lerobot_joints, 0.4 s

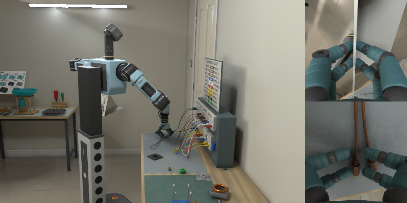R joints 35 37 -73 86 -133 65 110, 423 -170 1, 6 4 -100, -51 86 0, 17, tips 19 -16 109, 19 17 109, -19 17 109, -19 -17 109. L joints 91 111 -83 113 -87 112 2, 247 519 360, -25 0 -97, 97 0 -25, 0, tips 19 4 129, 19 -9 129, -19 -9 130, -19 3 129. Torso joints 844. Base. Camera -857 -1709 713, 59 78 -21, 80 -60 1
{"right_j1.pos": 35.5, "right_j2.pos": 37.1, "right_j3.pos": -73.3, "right_j4.pos": 85.9, "right_j5.pos": -133.3, "right_j6.pos": 65.2, "right_j7.pos": 110.3, "right_grip.pos": 16, "right_thumb_x.pos": 18.6, "right_thumb_y.pos": -16.2, "right_thumb_z.pos": 108.9, "right_index_x.pos": 18.6, "right_index_y.pos": 17.4, "right_index_z.pos": 109.0, "right_middle_x.pos": -18.6, "right_middle_y.pos": 17.2, "right_middle_z.pos": 108.9, "right_ring_x.pos": -18.6, "right_ring_y.pos": -17.0, "right_ring_z.pos": 108.7, "left_j1.pos": 91.0, "left_j2.pos": 111.0, "left_j3.pos": -83.1, "left_j4.pos": 113.2, "left_j5.pos": -86.5, "left_j6.pos": 111.8, "left_j7.pos": 2.2, "left_grip.pos": 0, "left_thumb_x.pos": 18.5, "left_thumb_y.pos": 3.9, "left_thumb_z.pos": 128.8, "left_index_x.pos": 18.6, "left_index_y.pos": -8.5, "left_index_z.pos": 129.1, "left_middle_x.pos": -18.6, "left_middle_y.pos": -9.4, "left_middle_z.pos": 129.7, "left_ring_x.pos": -18.6, "left_ring_y.pos": 2.7, "left_ring_z.pos": 129.5, "t1.pos": 843.5, "forward.pos": 0.0, "left.pos": 0.0, "turn_left.pos": 0.0}

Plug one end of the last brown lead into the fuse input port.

{"right_j1.pos": 35.1, "right_j2.pos": 36.5, "right_j3.pos": -73.5, "right_j4.pos": 84.5, "right_j5.pos": -133.8, "right_j6.pos": 64.1, "right_j7.pos": 110.0, "right_grip.pos": 5, "right_thumb_x.pos": 18.6, "right_thumb_y.pos": -10.8, "right_thumb_z.pos": 109.0, "right_index_x.pos": 18.6, "right_index_y.pos": 11.1, "right_index_z.pos": 109.6, "right_middle_x.pos": -18.6, "right_middle_y.pos": 11.8, "right_middle_z.pos": 109.4, "right_ring_x.pos": -18.6, "right_ring_y.pos": -11.9, "right_ring_z.pos": 109.4, "left_j1.pos": 91.1, "left_j2.pos": 110.9, "left_j3.pos": -83.0, "left_j4.pos": 113.3, "left_j5.pos": -86.6, "left_j6.pos": 112.0, "left_j7.pos": 2.4, "left_grip.pos": 0, "left_thumb_x.pos": 18.5, "left_thumb_y.pos": -15.0, "left_thumb_z.pos": 117.0, "left_index_x.pos": 18.6, "left_index_y.pos": 25.4, "left_index_z.pos": 102.1, "left_middle_x.pos": -18.6, "left_middle_y.pos": 27.6, "left_middle_z.pos": 99.7, "left_ring_x.pos": -18.6, "left_ring_y.pos": -30.2, "left_ring_z.pos": 103.5, "t1.pos": 843.6, "forward.pos": -0.1, "left.pos": -0.1, "turn_left.pos": 0.0}
